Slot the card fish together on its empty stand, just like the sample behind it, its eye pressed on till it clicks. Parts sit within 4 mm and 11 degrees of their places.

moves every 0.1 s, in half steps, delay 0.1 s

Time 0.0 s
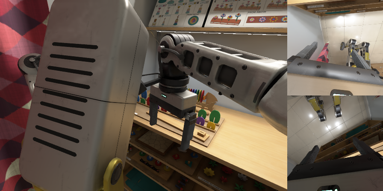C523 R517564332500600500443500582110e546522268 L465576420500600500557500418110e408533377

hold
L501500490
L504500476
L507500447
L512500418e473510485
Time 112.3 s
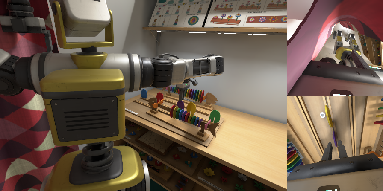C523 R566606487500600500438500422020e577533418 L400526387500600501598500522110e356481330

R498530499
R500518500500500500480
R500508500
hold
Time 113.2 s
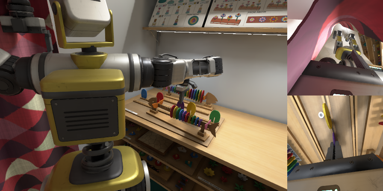C523 R566610487500600500438500422003e576534418 L400526387500600500598500522110e356481330

R478450472500452500500
R464452450500430500500
R453452432500416500500
R448454422500410500500
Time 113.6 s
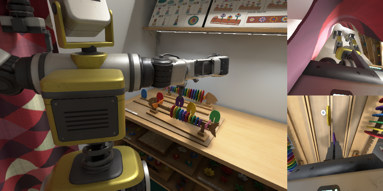C523 R561599480500600500467500406003e580532411 L400526387500600500598500522110e356481330

R444456421498410499500
R443460423498410499500
R446462426497412501500
R458466440497422501500
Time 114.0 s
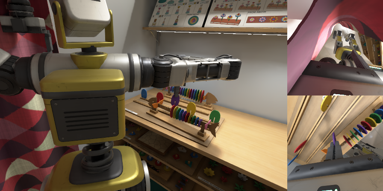C523 R550589463501600501534501406003e585532400 L400526387500600500598500522110e356481330

R473472460497438501500e505506485
R485490481499464502500e502506494
R496508494500488500500e501504498
R500512500e499500502
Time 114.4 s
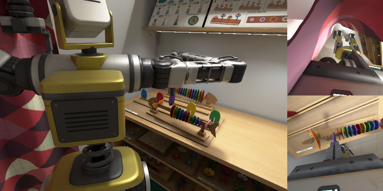C523 R543584454500600500572500430003e586533396 L400526387500600501598500522110e357481330

R499508502e499500502
R499504502e500500500
R500502500e500500500
Re500500500
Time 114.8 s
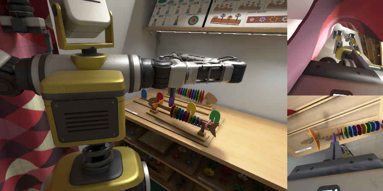C523 R543586454500600500572500431003e586533396 L400526387500600501598500522110e357481330

hold
R500502500
R498508499
R498514499
R498520499
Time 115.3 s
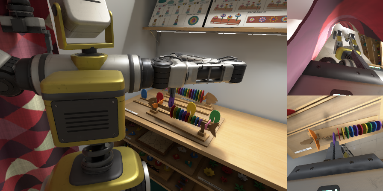C523 R543586454500600500572500431003e586533396 L400526387500600501598500522110e357481330

R500524500
R500530500
R500536500
R500538500
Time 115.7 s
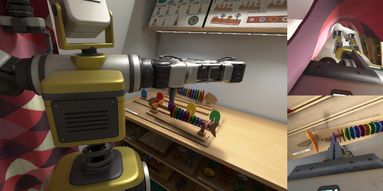C523 R543593454500600500572500431003e586533396 L400526387500600501598500522110e357481330

R499536502
R500530500
R500524500
R500516500
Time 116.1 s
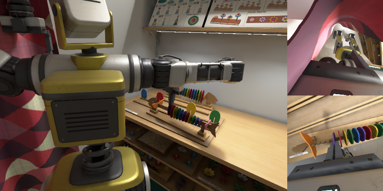C523 R543600454500600500572500431003e586534397 L400526387500600501598500522110e357481330

R500510500
R500506500
hold
hold
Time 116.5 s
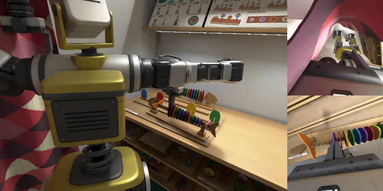C523 R543602454500600500572500431003e586534397 L400526387500600501598500522110e357481330

hold
hold
hold
hold
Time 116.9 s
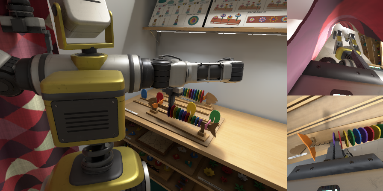C523 R543602454500600500572500431003e586534398 L400526387500600501598500522110e357481330

hold
hold
hold
hold
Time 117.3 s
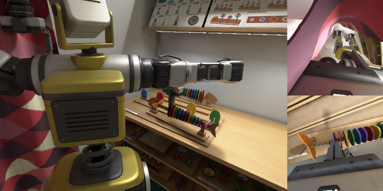C523 R543602454500600500572500431003e586534397 L400526387500600501598500522110e357481330

hold
hold
hold
hold
hold
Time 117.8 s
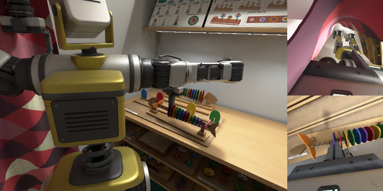C523 R543602454500600500572500431003e586534397 L400526387500600501598500522110e357481330

R500500500500500500510
R500500500500500500506
hold
hold
R500496500
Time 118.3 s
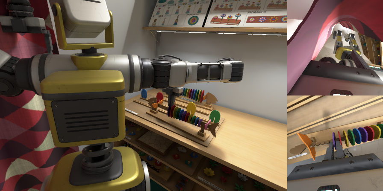C523 R543602454500600500572500431009e586534397 L400526387500600501598500522110e357481330

R500476500
R499458504500502500500
R491460520501508503500
R479472544504516506511
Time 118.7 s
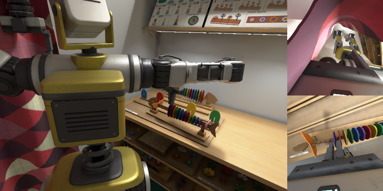C523 R543597454500600500572500430009e586534397 L400526387500600501598500522110e357481330

R465484575505530510500
R455492599508544515500
R450498610510556520500
R448502609509562524500e465496569
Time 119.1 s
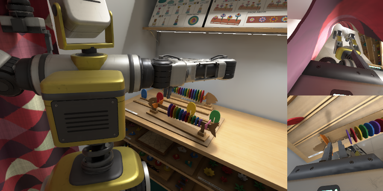C523 R536593469493600505555508417020e582533408 L400526387500600501598500522110e357481330

R448506609506564527500e462496565
R449510612505564529500e459504562
R449514612503564530500e453510560
R449514612502562534500e446510562
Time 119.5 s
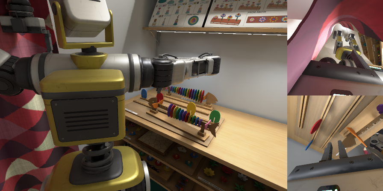C523 R526594490481597514514517403020e573533423 L400526387500600501598500522110e357481330

R450516610499560535500e441518559
R450518610497558535500
R450520610496552532500
R454520603495544530500
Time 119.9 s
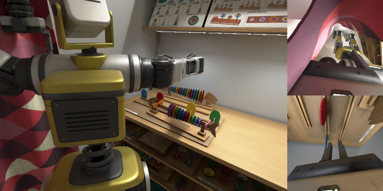C523 R513597517465590527460512409020e560537436 L400526387500600501598500522110e357481330

R466520579495530522500
R479520552498518512500
R491518527
R499514508502504501500
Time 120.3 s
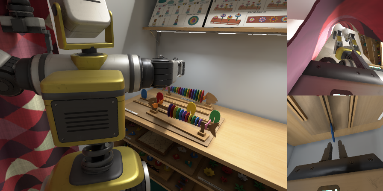C523 R505601535457584533439500421020e541543446 L400526387500600501598500522110e357481330

R502508501
R500504500500500500500
hold
R500500500
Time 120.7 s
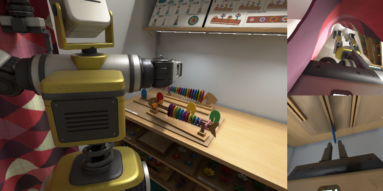C523 R505603536458584534437500422020e539544447 L400526387500600501598500522110e357481330

R501504498
R501524498
R500540500
R499536502
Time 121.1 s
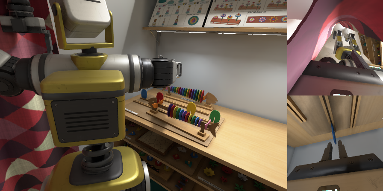C523 R505604536458584534438500422020e539546447 L400526387500600501598500522110e357481330

R500524500500500500480
R500510500
hold
hold
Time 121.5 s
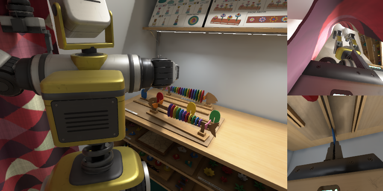C523 R505611536457584534438500422003e536549447 L400526387500600501598500522110e357481330

R500498500
R500478500
R501458498500498500500
R507448485499492497500
